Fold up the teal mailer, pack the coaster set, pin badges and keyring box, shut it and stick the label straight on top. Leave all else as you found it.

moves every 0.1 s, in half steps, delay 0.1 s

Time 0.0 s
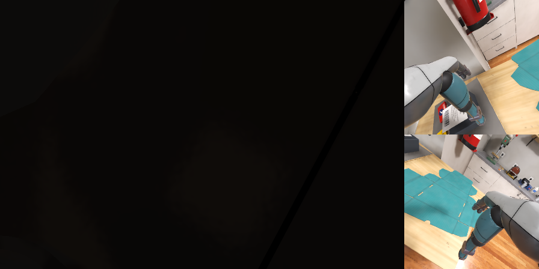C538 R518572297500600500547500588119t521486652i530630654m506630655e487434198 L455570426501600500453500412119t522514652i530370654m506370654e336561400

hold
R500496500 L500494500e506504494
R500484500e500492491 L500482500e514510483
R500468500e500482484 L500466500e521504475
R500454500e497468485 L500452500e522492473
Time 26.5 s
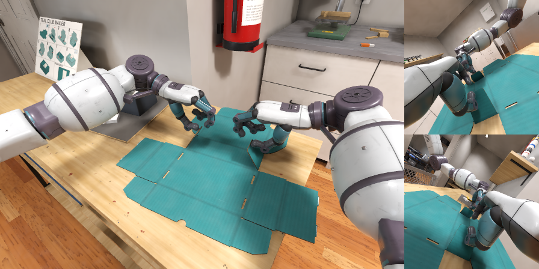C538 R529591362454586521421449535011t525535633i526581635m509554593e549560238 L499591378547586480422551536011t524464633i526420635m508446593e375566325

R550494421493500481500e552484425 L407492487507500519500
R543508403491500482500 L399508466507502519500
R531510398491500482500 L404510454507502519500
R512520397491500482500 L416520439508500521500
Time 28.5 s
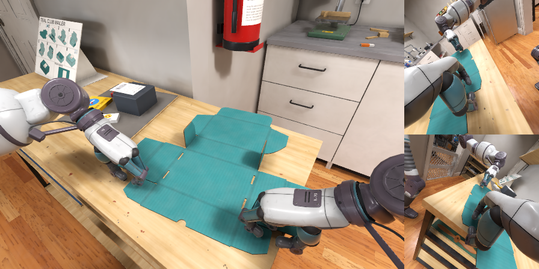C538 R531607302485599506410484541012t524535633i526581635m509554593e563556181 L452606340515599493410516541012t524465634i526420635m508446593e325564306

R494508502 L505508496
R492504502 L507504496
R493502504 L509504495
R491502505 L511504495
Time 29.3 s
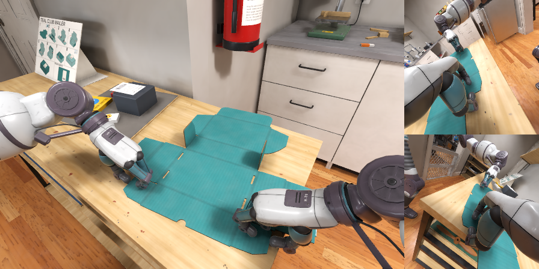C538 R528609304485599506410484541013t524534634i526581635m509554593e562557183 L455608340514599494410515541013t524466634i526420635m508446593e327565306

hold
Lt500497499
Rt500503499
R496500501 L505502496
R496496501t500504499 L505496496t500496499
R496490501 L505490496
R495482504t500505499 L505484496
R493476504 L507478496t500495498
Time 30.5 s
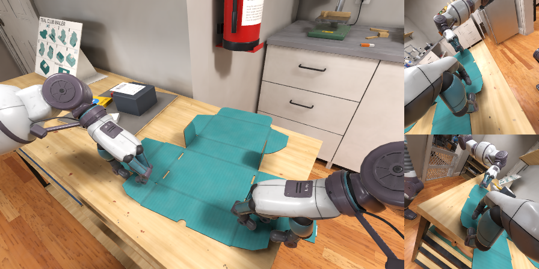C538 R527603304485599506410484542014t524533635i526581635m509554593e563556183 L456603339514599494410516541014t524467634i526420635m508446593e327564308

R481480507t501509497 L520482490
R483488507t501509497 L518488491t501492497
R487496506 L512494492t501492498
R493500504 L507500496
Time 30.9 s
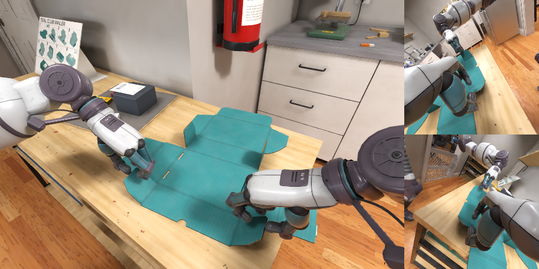C538 R525597305486599506410485542011t524536632i526581635m509554593e564555185 L458597338514599494410516541012t524465632i526420635m508446593e329564310

R506500498 L496500501t501493499
R517500493 L483500507t501495500
R528512488t501501501 L472512512t501497501
R533524484t500496502 L468524513t500504502
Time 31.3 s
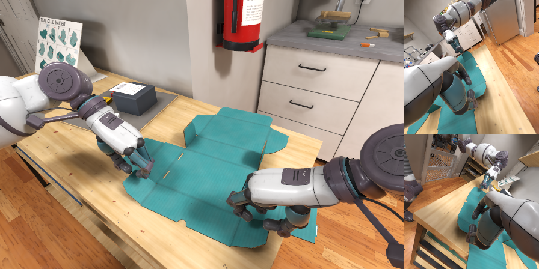C538 R526597305485599506410484541005t524542631i526581635m509554593e564555184 L457597338514599493410516542006t525459631i526420635m508446593e328564310

R527538486t500494502 L474538510t500506502
R519536493 L482536509t499505501
R508524498t500497501 L491524505
L497508503
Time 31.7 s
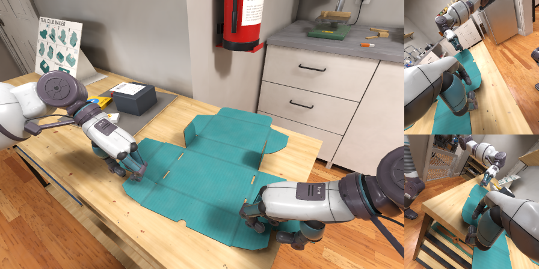C538 R531603302485599506410484541010t524537633i526581635m509554593e564555181 L452603340515599493410516542010t525463633i526420635m508446593e324563307

Lt500501500
R499500498
L502500499
R494498502 L508500498
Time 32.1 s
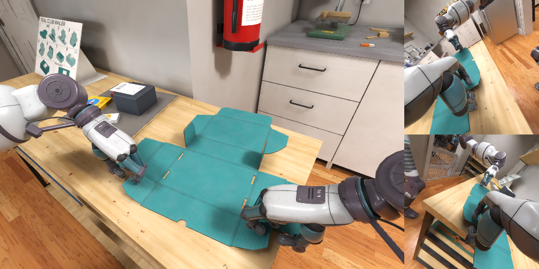C538 R531604302485599506410484541011t524536633i526581635m509554593e564555181 L452604341515599493410516542011t524464633i526420635m508446593e324563307

R487496506502500501500 L513500494498500499500
R486498508 L514500492
R486500508501500502500 L514502492499500498500
R487500506 L515500494
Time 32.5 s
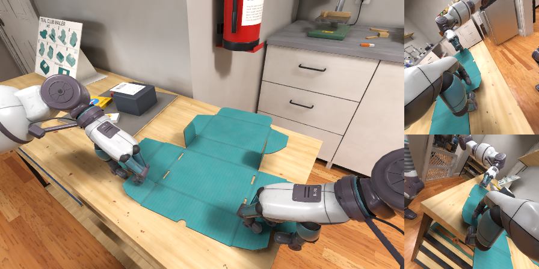C538 R529604303484599507411483541011t524536633i526581635m509554593e563555182 L454604340515599492411517541011t524464633i526420635m508446593e325564307

R488498503 L513500494
R490496503e503496503 L509496495
R491494505 L507492496
R491490505501500502500 L509488495499500498500
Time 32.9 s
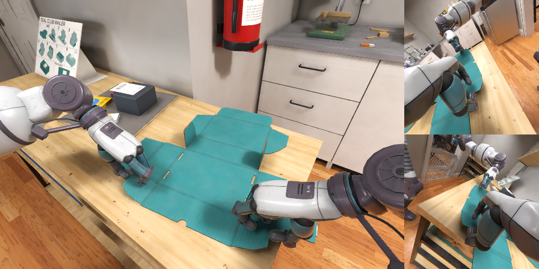C538 R527603304484598507411483541012t524535634i526581635m509554593e563556183 L456604339516599493411517541012t524465633i526420635m508446593e327565307

R491488505502500506500 L511484495497500497500
R491486505505500509500 L510484493495500491500t500498500
R491488505506500513500t499502499 L509486495494500487500
R488484503507500519500 L510484493491500482500t499498500
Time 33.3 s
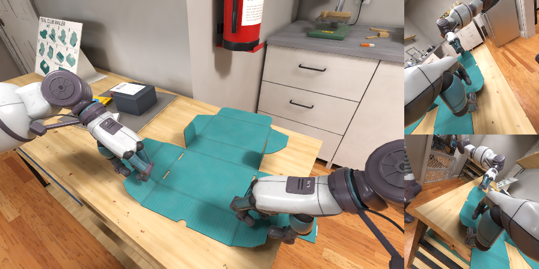C538 R526600305481598509411479541012t525535634i526581635m509554593e563556183 L458600338518598491411520541013t525466633i526420635m508446593e327565307

R487482506511500524500 L514480492489500476500
R486482508514500527500 L516482491485500471500t500497499
R484484509515500529500t500502500 L516488491485500469500
R484490509513500530500t500502500 L519492493485500471500t501497500
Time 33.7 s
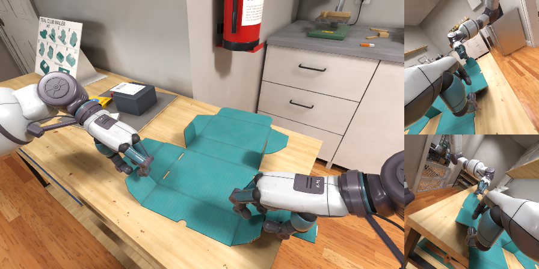C538 R523596306466593516416463539012t524535633i526581635m509554593e560559181 L460595337533593484416537539012t523465633i526420635m508446593e326567303

R480494510512500528500 L522494490489500474500
R469498515507500519500t500501501 L534496486493500481500
R459500518505500509500 L540500480495500489500
R468500513503500503500 L530500487
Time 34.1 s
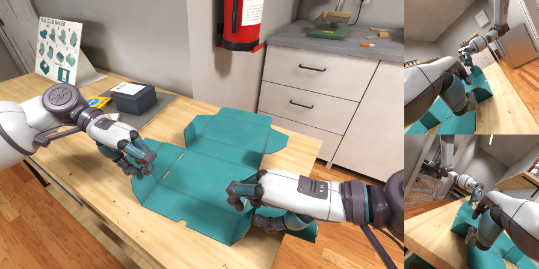C538 R518594309450584522424446535011t524536633i526581635m509554593e554565181 L466594334549584477424554535010t524463633i526420635m508446593e330573297

R487500506501500502500 L511500495
Rt501500500
Lt500501500
hold
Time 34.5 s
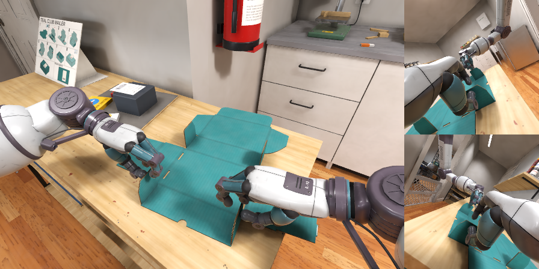C538 R514593311449583523425444535010t524537634i526581635m509554593e552566183 L470593332551583476425556535010t524463633i526420635m508446593e332574296

hold
hold
R478510510t500499499 L523510492500498500500
R457518518 L545520481502498499500
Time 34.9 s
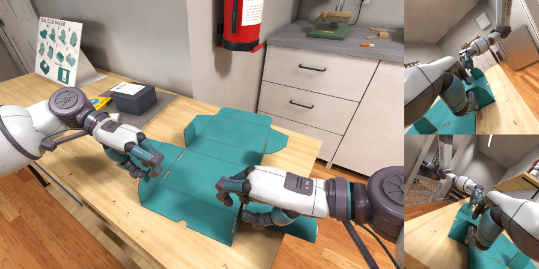C538 R514593311449583523425444535011t524536633i526581635m509554593e552566183 L469593332551583476425556535011t524464633i526420635m508446593e332574296

R452528520t500499500 L552530477
R462530519 L541530482t500501501
R471532515 L531530485
R478528510e490508509 L522528490
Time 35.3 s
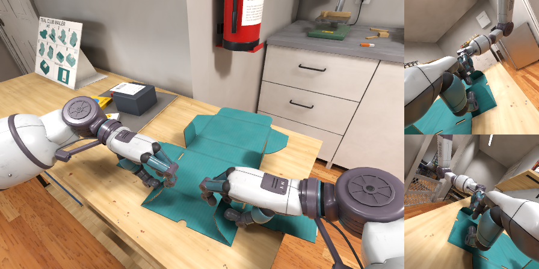C538 R505598314449583523425444535011t524536633i526581635m509554593e548570186 L478598329551583477425556534011t524464633i526420635m508446593e339578295

R485520504 L513522494
R492514502 L507514496
R496510501 L505512496
R499508502
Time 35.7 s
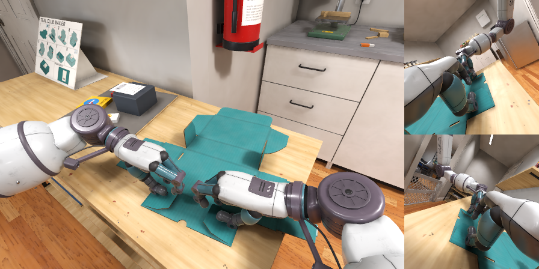C538 R502602316449583523425444535012t524535633i526581635m509554593e547571187 L481602327551583478424555535012t524465634i526420635m508446593e341579294

R499508502 Lt500499500
hold
Rt500500501
L506510498497500497500t501499500
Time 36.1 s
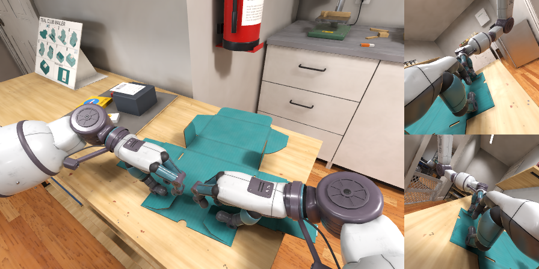C538 R502603316450584523424445535011t524536633i526581635m509554593e547571188 L481602327550584478424554535012t523465633i526420635m508446593e341579294

hold
hold
R502492499 L502494501
R506474498 L497476503t502499499
R515450496500500500500 L488452508500500500500
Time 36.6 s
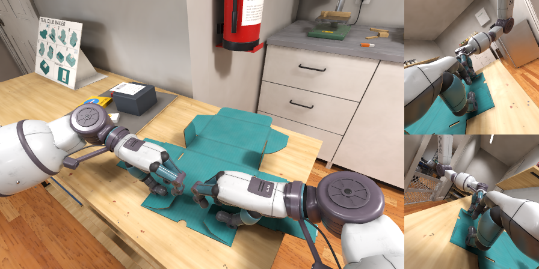C538 R502602315450583523424445535011t524536634i526581635m509554593e547571187 L481601327550584478424554535011t524464633i526420635m508446593e341579294

R524436489498500494500 L476438511504500505500
R534438482495498489500 L465436514505500511500t500501500
R545448481494498485500t500500499 L454448521506500515500t499501501
R572470490491500482500 L445470547507500519500
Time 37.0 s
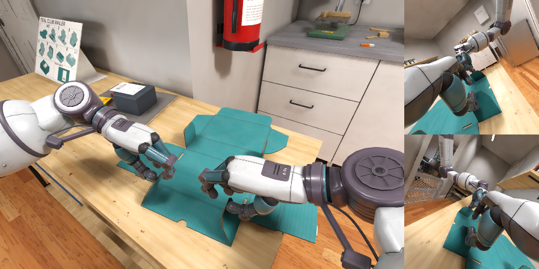C538 R508589313455587521421450536012t524535634i526581635m509554593e553566186 L475589330545587480421549536011t525464633i526420635m508446593e337575299

R596494500490500480500 L437494572508500521500
R606512507490500480500 L435512585508500521500
R607524509490500480500 L435522587507500519500
R603536510491500482500 L438534582507500519500
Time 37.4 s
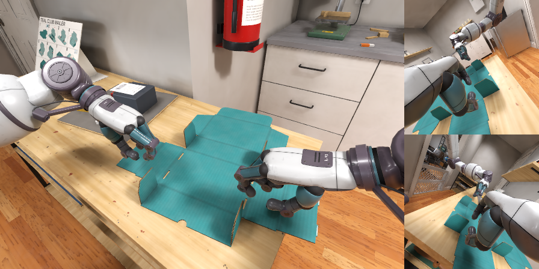C538 R529589313467593515415464539011t524535633i526581635m509554593e562557187 L462589345532594486415535539011t524464633i526420635m508446593e330566308

R599544511493500481500 L442544581507500519500
R597550512493500481500 L444550580507500519500
R594548511491500482500 L446548580507500517500
R577540509492500486500 L456540564506500515500
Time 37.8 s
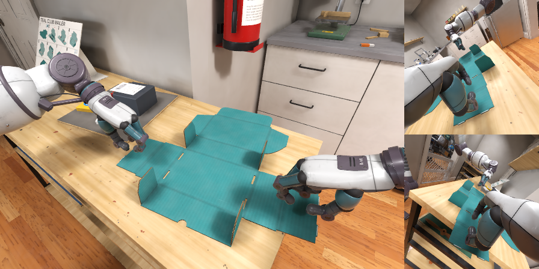C538 R550598315479597510411477540012t524535633i526581635m509554593e566553193 L449598362521597491411523540011t524464633i526420635m508446593e328560314

R556530507495500489500 L467528547505500511500
R528516503498500492500 L483514521504500507500
R508506500 L493504506
L499500498
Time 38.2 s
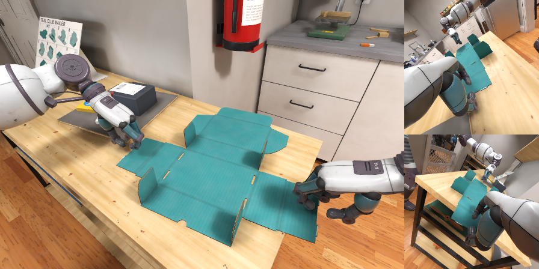C538 R560604315485599506410483541012t524535633i526581635m509554593e567552198 L443604371514599493410516541011t524464633i526420635m508446593e329558317

L500500500
hold
hold
hold
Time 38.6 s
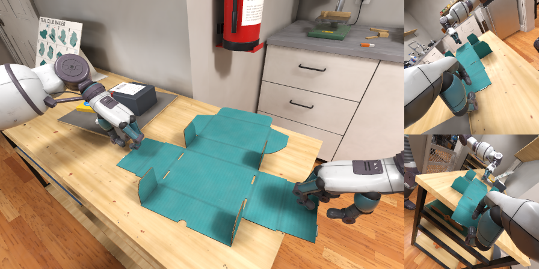C538 R560604316485599506410484541012t524535633i526581635m509554593e567552198 L443604371514599494410515541011t524464633i526420635m508446593e329558317

R498500501
hold
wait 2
R498512501 L504512499
R496522501 L505524496
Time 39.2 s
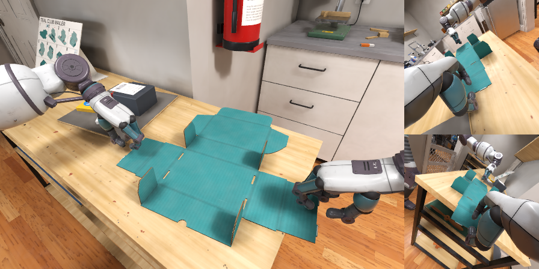C538 R560604316485599506410484541012t524535633i526581635m509554593e567552198 L443604371514599494410515541011t524464633i526420635m508446593e329558317

R496526501e499504498 L505528496
R499518502e499500498 L504518499
R499512502 L504512499
R495506504502500499500 L506506498
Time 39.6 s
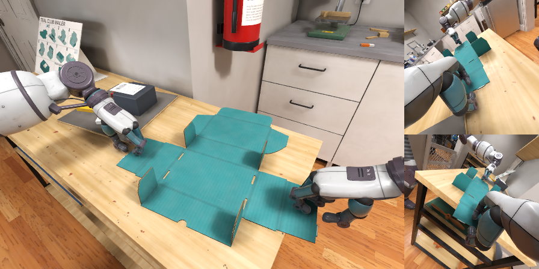C538 R559608316485599506410484541012t524535633i526581635m509554593e567552199 L444608370514599493410516541011t524464633i526420635m508446593e330559316

R490506503 L507506496
R488502503 L509502495
R491500505 L511502495
R491500505 L511502495
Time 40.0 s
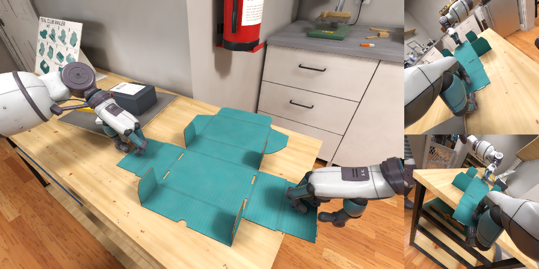C538 R557609317486599507410484541012t524535633i526581635m509554593e566553199 L446609369514599494410515541011t524464633i526420635m508446593e331560316

R493500504 L509502495499500498500
Rt500501500
R496500501
Rt500502499 Lt500498499
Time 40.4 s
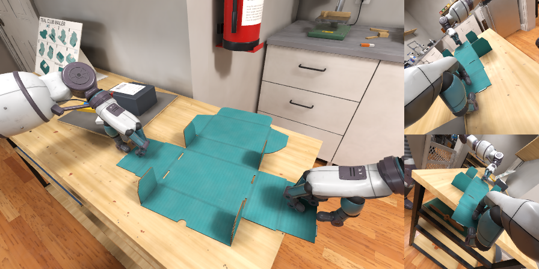C538 R557609317486599507410484541013t524534634i526581635m509554593e566553199 L447608369514599494410516541013t524466634i526420635m508446593e331560316

Rt501503499
Lt500497499
Rt501504499 L505502496
R496494501 L505496496
R496488501t500505498 L505490496t500496499
R495480504t500506498 L506480498
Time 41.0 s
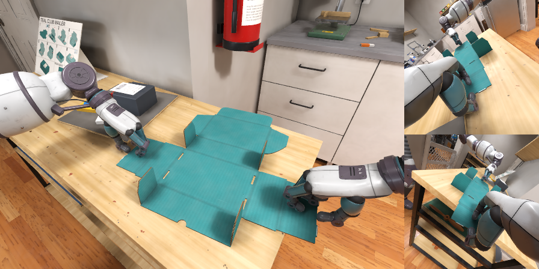C538 R557608317486599507410484541014t524533634i526581635m509554593e566553199 L447608369514599494410516541014t524466634i526420635m508446593e331560316

R493474504 L508474498t500495498
R491472505t500507497 L509472495t500494498
R489472505500500500500 L510472493
R485472506t500508497 L512474492t500493498
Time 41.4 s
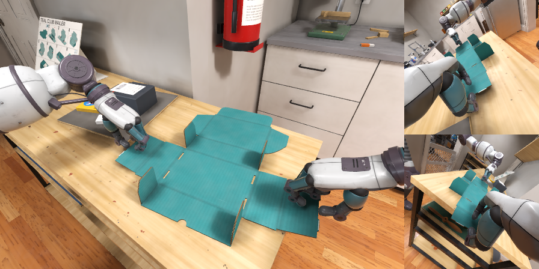C538 R556604317486599507410484541014t524533634i526581635m509554593e567552199 L447604369515599494410516540014t524467634i526420635m508446593e331559317

R485474506 L514474492t500493497
R485478506 L514478492
R487484506t501507498 L515482494t501492497
R489492505 L511490495
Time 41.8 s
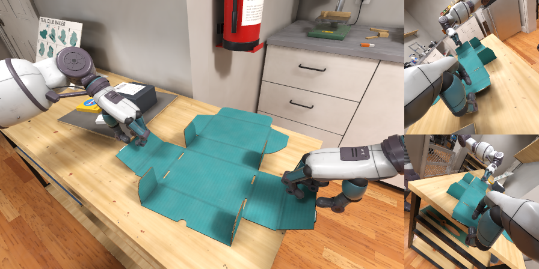C538 R554597318486599507410485541011t524536632i526581635m509554593e568551199 L450598367514599494410516541012t523465633i526420635m508446593e331558319

R495498504 L506496498
R513502494t500498501 L487502506t500501501
R530508487t500495502 L470508513t500504502
R535524484 L465526514t500505502
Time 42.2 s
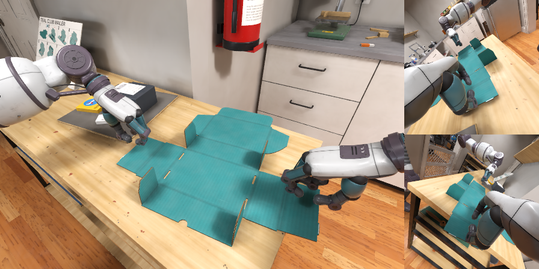C538 R555597318486599507410484541007t524540632i526581635m509554593e568551199 L449597368515599493410516541007t524460632i526420635m508446593e331558319

R529538485 L471538515
R517544493 L484544509
R508538498 L495538504
R502524499 L500524500
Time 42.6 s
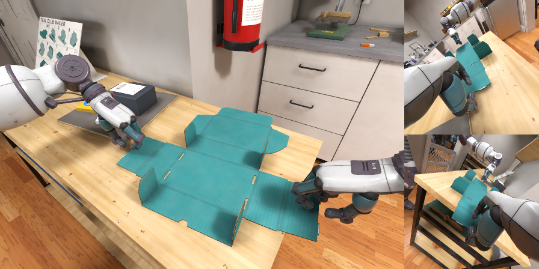C538 R560605316485599507410484541011t524536633i526581635m509554593e567552198 L444605370515599493410516541011t524464633i526420635m508446593e329558317

hold
hold
hold
R499508502 L504508499
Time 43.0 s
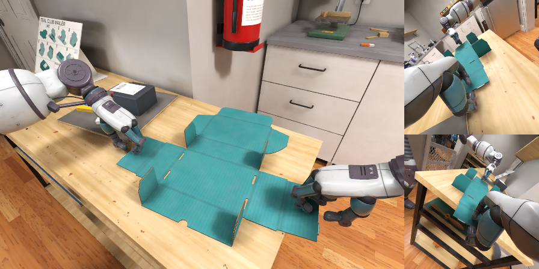C538 R560607316486599507410484541011t524536633i526581635m509554593e567552198 L444607370515599493410516541011t524464633i526420635m508446593e330559316

R497514503 L508514498
R493512504 L512512497
R489504505 L513504496
R487500506 L515502494
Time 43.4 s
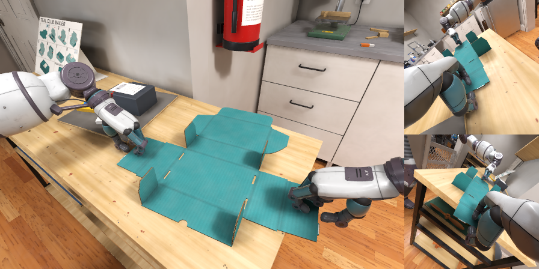C538 R559609317486599507410484541011t524536633i526580635m509554593e566553199 L446609370515599493410516541011t524464633i526420635m508446593e331560316

R487500506 L513500494
R493498504 L509498495
R495494504 L507496496
R494488502 L505488496
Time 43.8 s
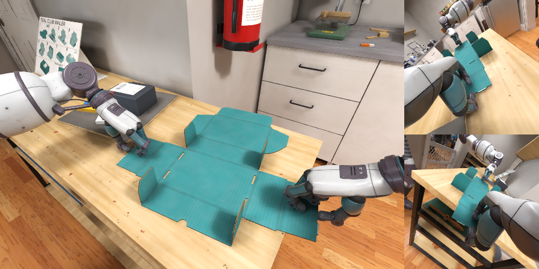C538 R557608317486599507410484541012t525535634i526580635m509554593e566554199 L447608369514599494410516541013t524466634i526420635m508446593e332560316

R492480502t499501499 L505480496
R492470502502500506500t499502499 L507470496498500494500t500498498
R493462504505500511500 L509464495495500489500t500497498
R493458504509500518500 L509458495491500482500
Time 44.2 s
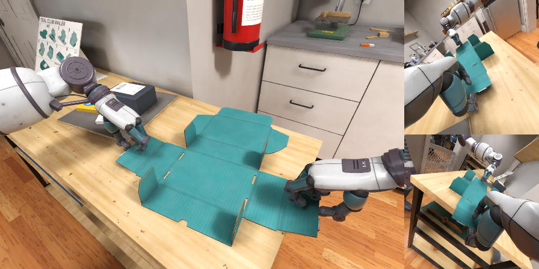C538 R556603318484598508411482541013t524534634i526580635m509554593e566553199 L448603369517598493410518540013t524466634i526420635m508446593e331560317

R491456505511500524500t500503499 L511454495489500476500
R488458503513500530500e493510498 L512458492485500471500t500497499
R485462506514500534500e488516501 L514462492484502465500
R483468507514500535500e481522505 L516470491484502465500
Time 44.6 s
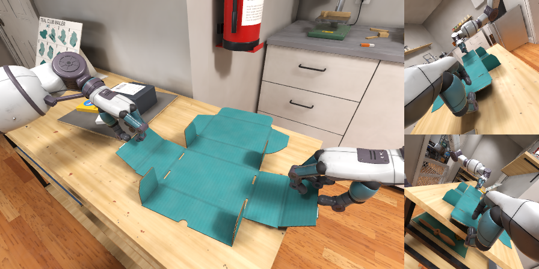C538 R554594319467593516415463539012t524535633i526580635m509554593e565554198 L451594367534593485415537538012t524465633i526420635m508446593e331561315

R478470510515500531500t501503499e477526508 L523470492485500469500t500497499
R469468515510500522500e484518509 L532468487490500480500
R461466517505500511500 L538466481495500489500
R458466520 L544466479t500498500
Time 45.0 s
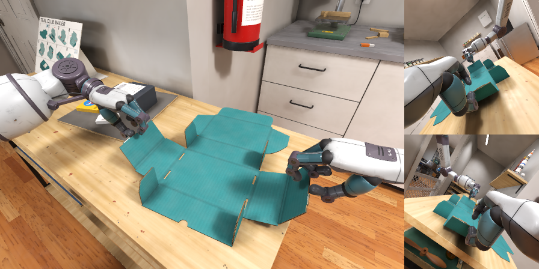C538 R548587322450584523424445535011t524536632i526580635m509554593e562558199 L457587365550584478424555535011t524464632i526420635m508446593e334567311

R455474519501500502500 L544474479
R454482519t500501500 L546482479t500499501
R459490518t500501501 L541488482
R493498504 L507498496e499498502
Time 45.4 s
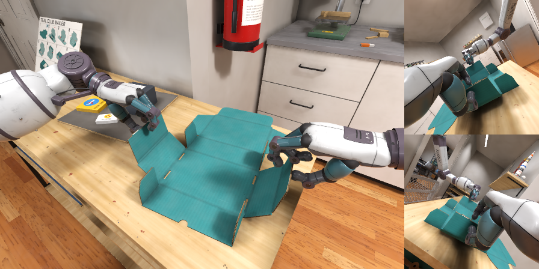C538 R539582326450583523424445535010t524537632i526580635m509554593e561559201 L466582360551583477424556534010t524463633i526420635m508446593e339568312

R530504487500500500500t500500501 L471504515
R552514477496500495500 L446516524504500505500
R555524474494500487500 L443524525506500513500t499500500
R557536473490500480500 L443538527508500521500t500501500
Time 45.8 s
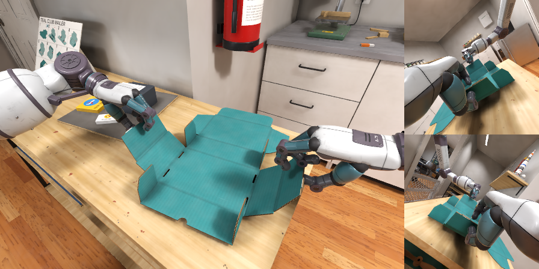C538 R545583323452585522423447535010t524537634i526580635m509554593e561559200 L460583363549585478423553535010t524463633i526420635m508446593e336566312

R557546473489500474500 L443544527511500526500
R561532474488500472500t500499500e530464487 L439532528512500528500
R557504475488500472500e534458488 L443504527512500528500
R527454492485500471500e537450500 L477456515513500532500
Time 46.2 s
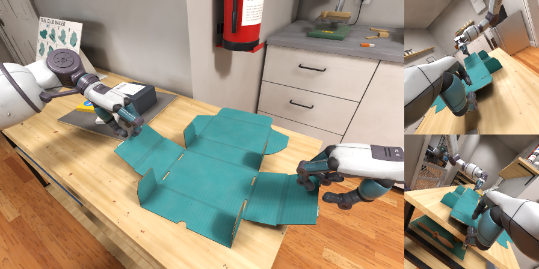C538 R558591317468593515415464539011t524536634i526580635m509554593e566553197 L447591369533593485415536538011t524464633i526420635m508446593e329561314

R488420510485500469500 L515418500516500533500
R476414517487500470500 L529412494514500527500
R480440512490500478500 L521438494508500521500
R490468507 L512468497503500512500
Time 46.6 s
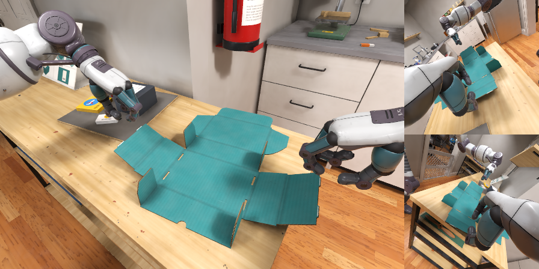C538 R558577318488599506410487541011t524536634i526580635m509554593e573543199 L447577370513599495410514541011t524464633i526420635m508446593e329551324

R495486505
R500498500500500500500
R500498500
hold
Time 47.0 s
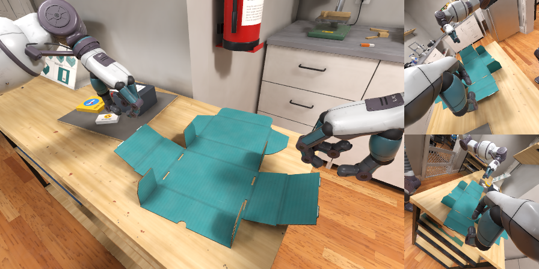C538 R557574319491599505410490542011t524536634i526580635m509554593e574542201 L448574370510599496409511541011t524464633i526420635m508446593e331549327

hold
Lt500501501i499498502m500500501
Lt501508509i499488512m500499514
Lt501521518i499471519m498487538
Lt499537518i502461515m497452556
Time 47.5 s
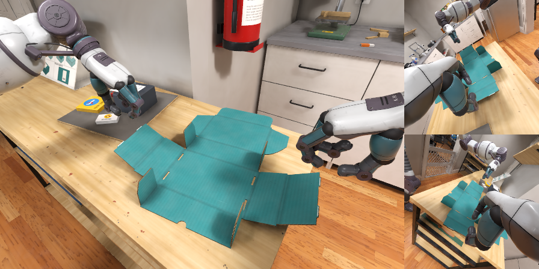C538 R557574319491599505410490542011t524536634i526580635m509554593e574542201 L448574370510599496409511541020t524469639i525412644m508446602e331549327

Lt500537510i505466505m498429545
Lt498528501i505483500m500439522
Lt498514498
Li501497499m500489499
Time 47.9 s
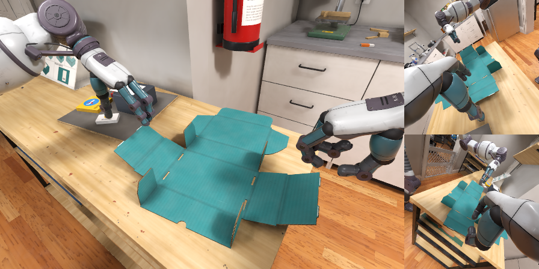C538 R557574319491599505410490542011t524536634i526580635m509554593e574542201 L448574370510599496410511541115t523510653i529373654m506376655e331549327

hold
hold
Rt500498503i499504505m500500503 Li500499500
Rt500487513i499517516m499504521
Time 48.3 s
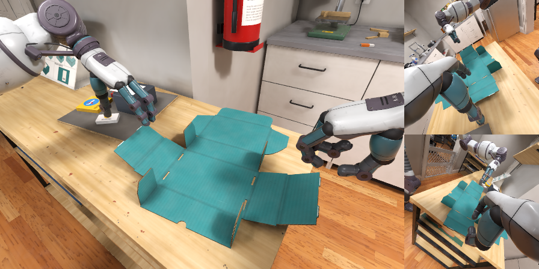C538 R557574319491599505410490542011t524536634i526581635m509554593e574542201 L448574370510599496410511541119t522513652i530370653m506370654e331549327

Rt500472519i500535519m497527548
Rt498461515i503540512m497553553
Rt500467506i505530502m498564538
Rt499479499m500550514
